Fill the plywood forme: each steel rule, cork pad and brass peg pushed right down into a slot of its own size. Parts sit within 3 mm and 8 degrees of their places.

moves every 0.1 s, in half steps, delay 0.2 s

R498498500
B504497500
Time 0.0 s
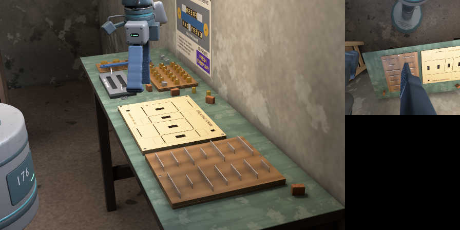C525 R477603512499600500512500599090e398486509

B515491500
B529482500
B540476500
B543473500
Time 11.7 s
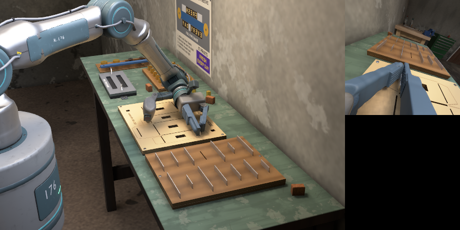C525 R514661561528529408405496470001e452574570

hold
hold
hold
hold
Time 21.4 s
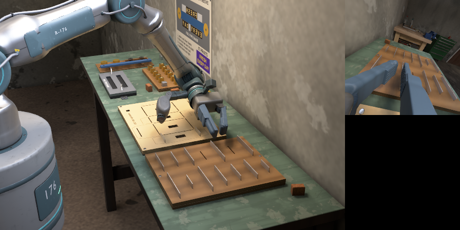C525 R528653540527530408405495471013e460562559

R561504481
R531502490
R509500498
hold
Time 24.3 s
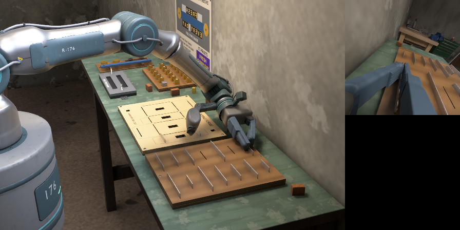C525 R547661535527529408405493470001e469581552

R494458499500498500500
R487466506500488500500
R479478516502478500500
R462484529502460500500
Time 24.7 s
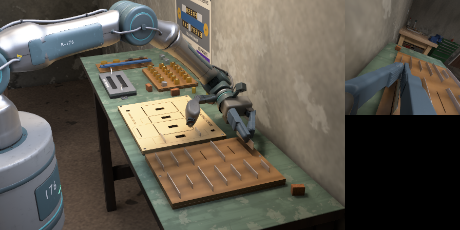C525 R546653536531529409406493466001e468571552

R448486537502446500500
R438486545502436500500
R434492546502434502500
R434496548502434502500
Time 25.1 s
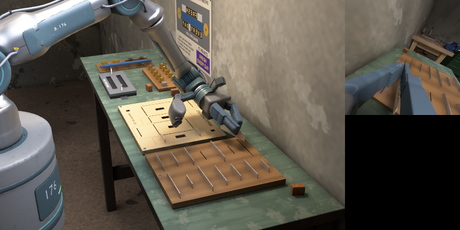C525 R538650543557530423421494439001e461556556

R433498550502432502500
R433500552502432502500
R431502552502432502500
R429504552502432502500
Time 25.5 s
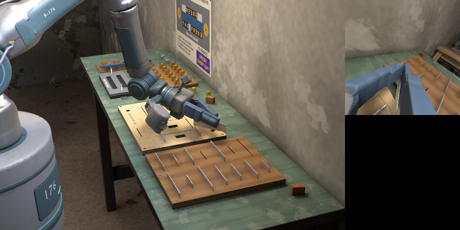C525 R523650555588532466466494406001e448538559

R429506552502432500500
R436508549502438500500
R445510542502446500500
R462510527502464500500
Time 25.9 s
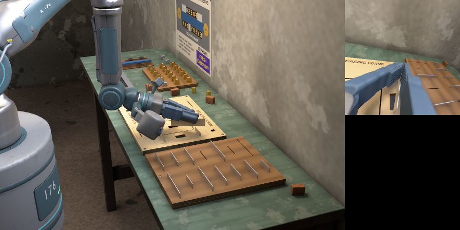C525 R510651565594533506507496400001e446535559

R479512512502480500500
R493514505500492498500
R498514500
R498508498
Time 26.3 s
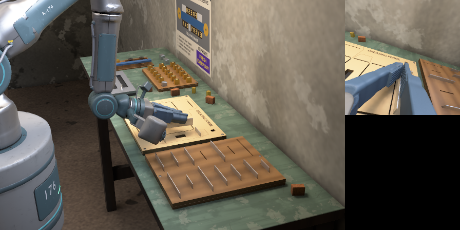C525 R503655571590534527530497405001e450538558

R498500498500500500500
hold
hold
R500500500
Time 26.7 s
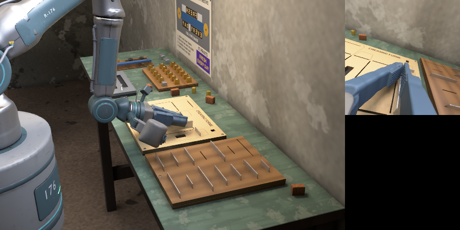C525 R503656571590533528530497405001e450540559

R500504500500498500500
R500508500
R498508500
R498506500
R498502502
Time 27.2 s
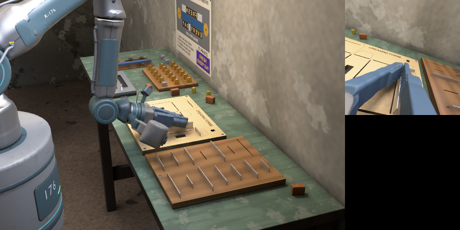C525 R504658571590534528531497405001e451542559

R498500502
R495500503
R495500503
R500500502
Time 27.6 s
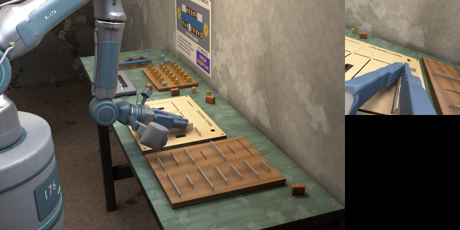C525 R504659571590533528531497405001e451543560

R506498501
R504500499
R500504498
R498506498
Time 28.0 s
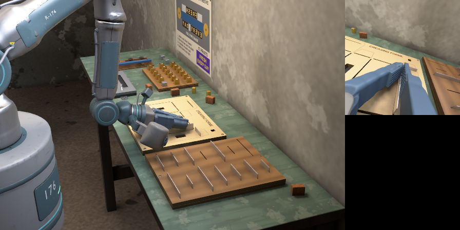C525 R504659572590534528531497405001e451543560

R498504498
hold
hold
hold
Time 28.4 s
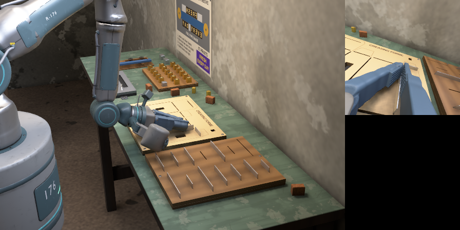C525 R504660572590534528531497405001e452544560

R498498498498500500510
R498498498498500500507
hold
R498496498
hold
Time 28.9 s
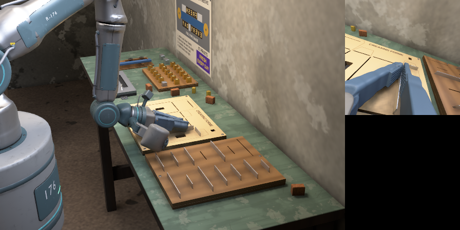C525 R504661572590534528531496405009e452544560

hold
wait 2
R499486496
R499474494
R499468494500502500500
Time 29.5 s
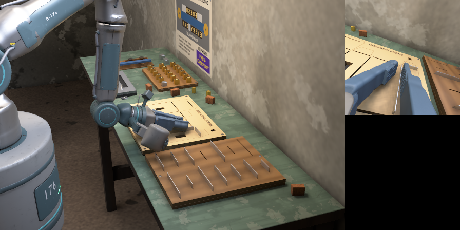C525 R504661572590534528531496405013e452544560

R498470491500506500500
R494478477500518500500
R490486457500532498500
R483490438500548498500
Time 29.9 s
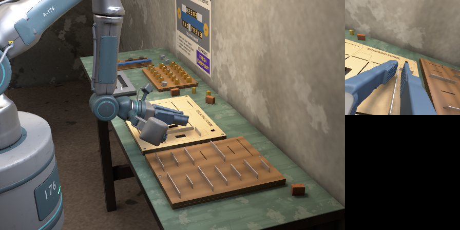C525 R504655569591534523526496403013e449538559

R478492423498560498500
R475492416498568498500
R474494414498570500500
R474496414498568500500
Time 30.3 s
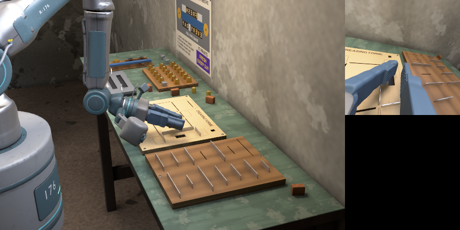C525 R501653557594533492493495400013e442537564

R472498413498568500500
R469500415498568500500
R467502416498570498500
R467504416498570498500
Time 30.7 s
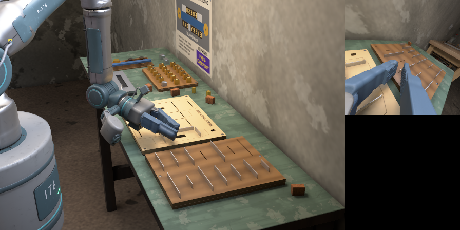C525 R496653539580532448447494415013e439537567

R469506419498566500500
R471506427498560500500
R473506438498552500500
R481504460498534500500
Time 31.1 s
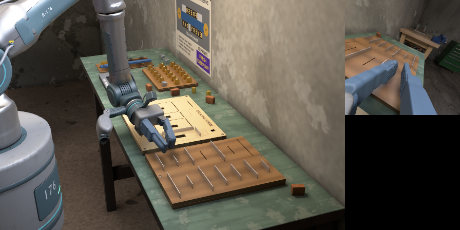C525 R489654521543530415412494454013e448542562

R488500477500518500500
hold
hold
hold
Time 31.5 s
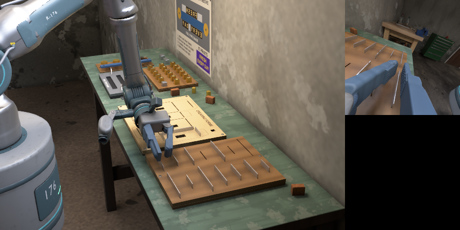C525 R486655516528530409405494469013e452543559

R498506498498500500500
R499516496
R499520496
R498518498
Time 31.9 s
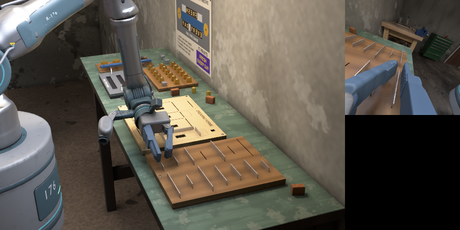C525 R486656516528529408405494469013e452544560

R498514500
R498508500
R498502500
R498500498
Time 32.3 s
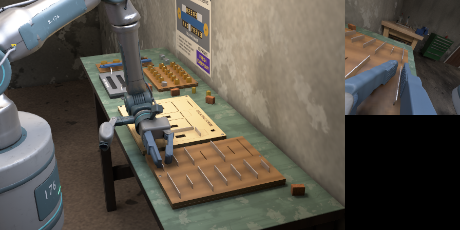C525 R486660516528529408405494469013e453549561

hold
hold
R502498498
R504498501500500500487
hold
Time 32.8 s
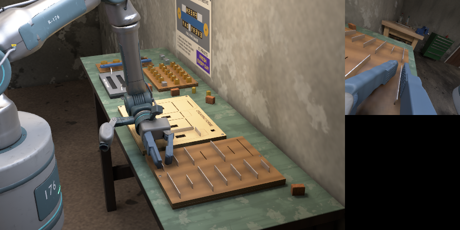C525 R486660516528529408405494469013e454549561

hold
hold
hold
hold
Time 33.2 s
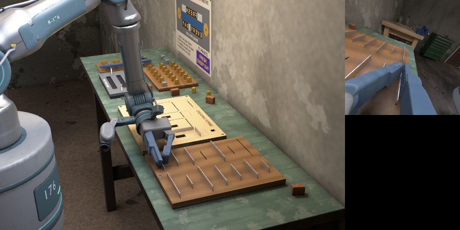C525 R487660516528529408405494469001e454549561

R498484498
R498470498
R498460498
R500458502
R505466517
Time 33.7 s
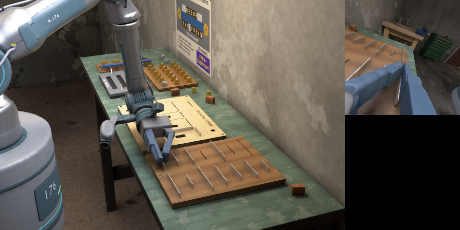C525 R487658516528529408405494469001e453546560

R509476536
R520484565500500498500
R529488591502500498500
R533490606504500499500
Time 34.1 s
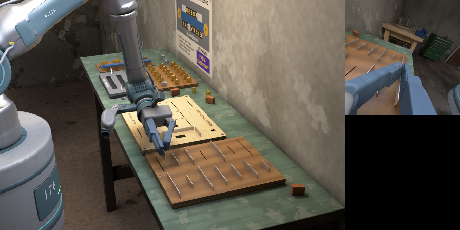C525 R488651519528529408405494469001e451541559

R534492608
R536496609504500499500
R536500611
R536504611504498499500
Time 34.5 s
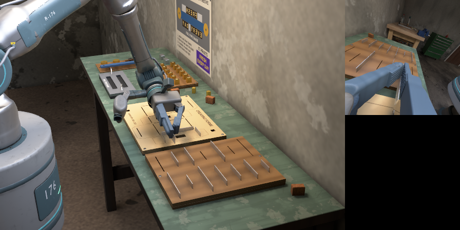C525 R496650543527531409405495470001e447549566

R534508608
R532508600502498498500
R529512585502498498500
R520514555
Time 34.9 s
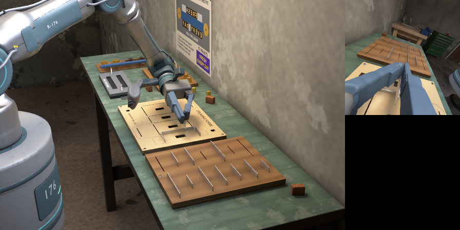C525 R504651567527533410405496470001e446564572

R509514526
R502514509500498498500
R500514502
R498510498
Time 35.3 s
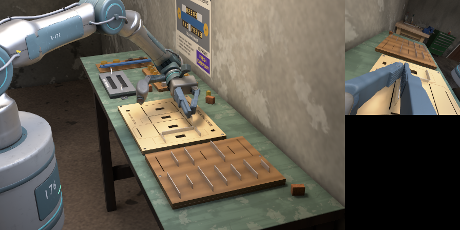C525 R508654577527534410405496470001e446575574

hold
hold
hold
R498500498
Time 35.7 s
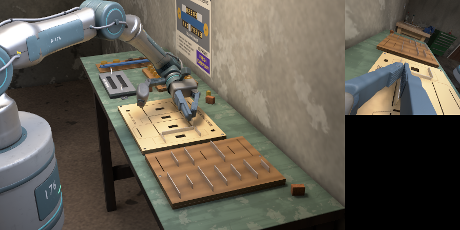C525 R508656578528534410405497469001e446576575

R498504498
R496506497
R496506497
R498504500500498502500
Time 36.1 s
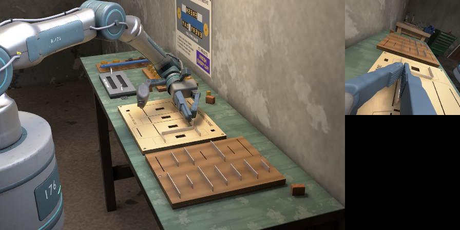C525 R508657578528534410405497469001e446577575

R500502500
R502500498500500500500
R504500499
R503500496
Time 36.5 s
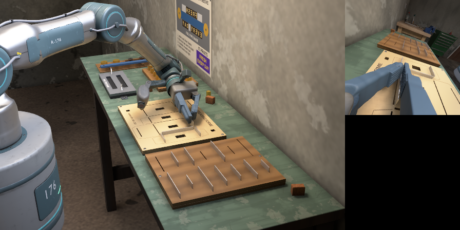C525 R509659578528534410405496469001e446579575

R502498492
R500500492
R497500495496500497500
R494502499494500497500
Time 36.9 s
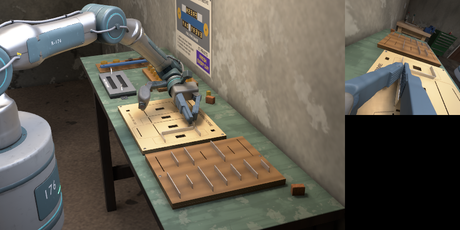C525 R509659577528534410405496469001e446580574

R494506499494500497500
R496504499494500499500
hold
R496498497
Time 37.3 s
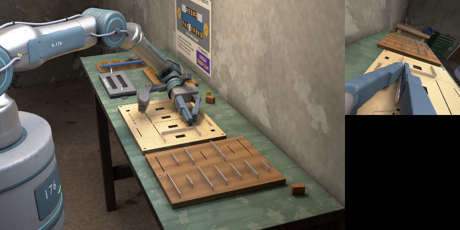C525 R509661577528530409405496469001e446584575

hold
hold
R496496497502500500510
R496496497500500500507
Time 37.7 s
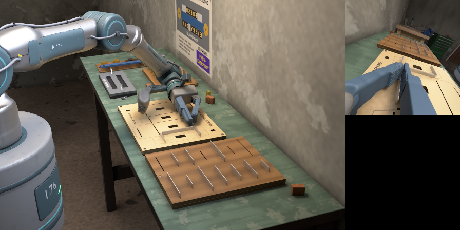C525 R509661577528529409405496469001e446585575

hold
R496498497500500500500
hold
hold
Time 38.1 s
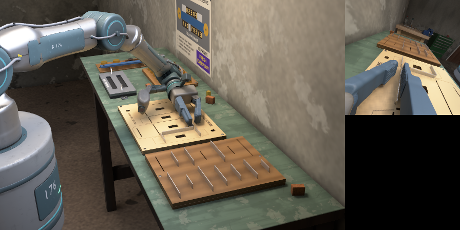C525 R509661577528529409405496469013e445585575

hold
hold
hold
hold
hold
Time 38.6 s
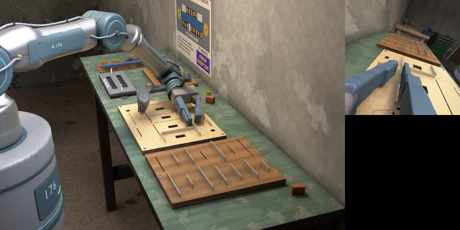C525 R509661577528529409405496469013e446585575

hold
hold
hold
hold
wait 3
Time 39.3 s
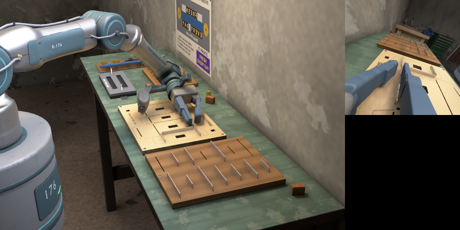C525 R509661577528529409405496469013e446585575

hold
hold
hold
hold
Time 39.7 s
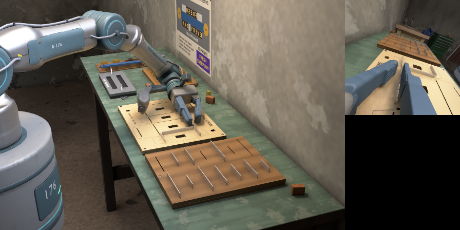C525 R509661577528529409405496469013e446585575

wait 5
R496486497
R495474495
R495468493
R498470487
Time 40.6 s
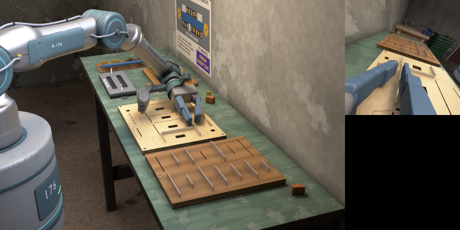C525 R509659577528529409405496469013e446584575

R504476466
R511482441
R519486412
R521490392
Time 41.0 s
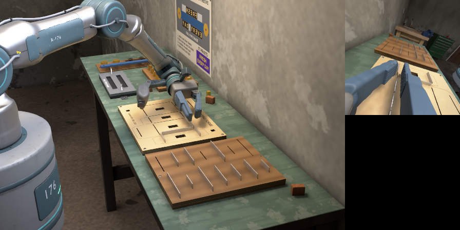C525 R509654573529529409405496469013e446575574

R523490382
R523492380500502502500
R525494381
R525496381
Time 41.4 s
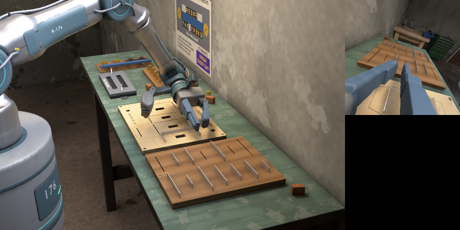C525 R514653550529529409405496469013e453562566

R523498380
R523502380
R525504381
R525504383
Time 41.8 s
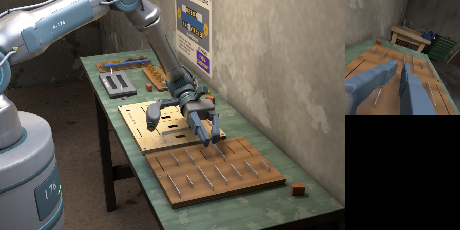C525 R520653522528529409405495470013e463552552

R520504394500500502500
R517504410
R511504441
R506502469
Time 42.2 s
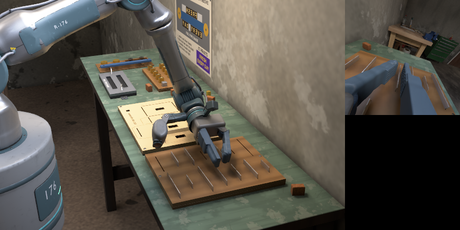C525 R524654502527530408405494470013e469550542

R500498490
hold
hold
hold
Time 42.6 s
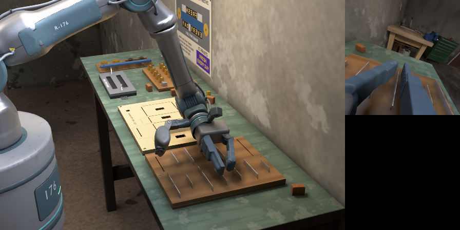C525 R525655496527530408405494470013e471549537

R498506500498500500500
R498516502
R500520502498498502500
R500518500
R498514498500500500500
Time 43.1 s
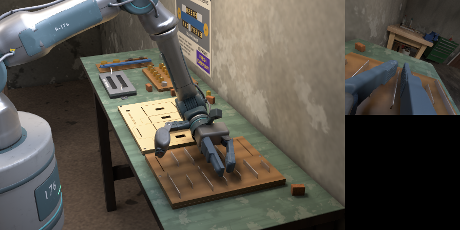C525 R525657497527529408405494470013e472552538

R498508498
R498502500
R498500500
hold
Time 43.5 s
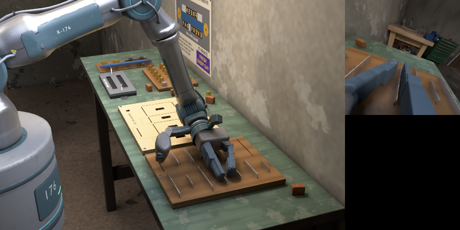C525 R525660497527528408405493470013e473555538

hold
R502498498
R504498501500500500487
R504498501
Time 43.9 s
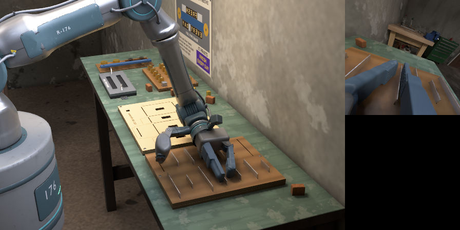C525 R525660497527529408405493470013e473555538

hold
hold
hold
hold
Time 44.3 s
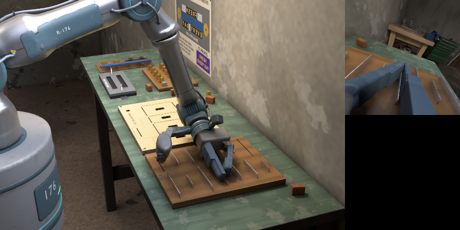C525 R526660497527529408405493470001e473555538

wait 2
R498484498
R498470498
R496460497
R494458501
R485466515
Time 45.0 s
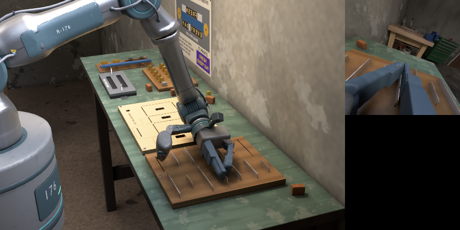C525 R526657497528529408405493469001e472551538

R475478536
R457486565500500500500
R442488589502500498500
R433490603
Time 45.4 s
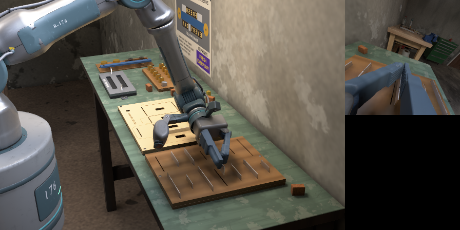C525 R522651502528529408405493469001e467547542

R431492607504502499500
R429494606
R429496606
R428500608502500500500
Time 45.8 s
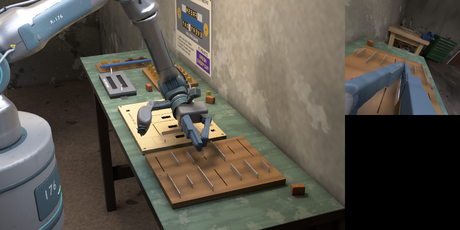C525 R511650521528530409405495469001e459546553

R430504609504500501500
R430506609504502499500
R431508605504502499500
R435510595
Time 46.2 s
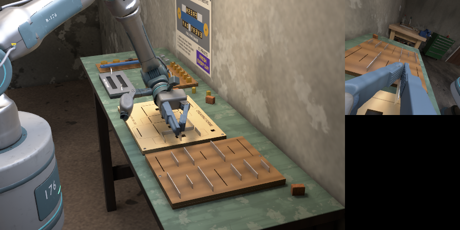C525 R495650547528532409405495469001e444549569

R444510581
R463512556502500500500
R480514529
R492516509
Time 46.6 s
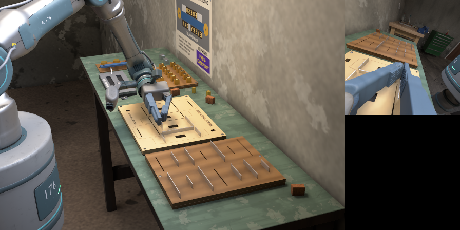C525 R484652565528532410405496470001e437554576

R498516500
R498508500
R498502498
hold
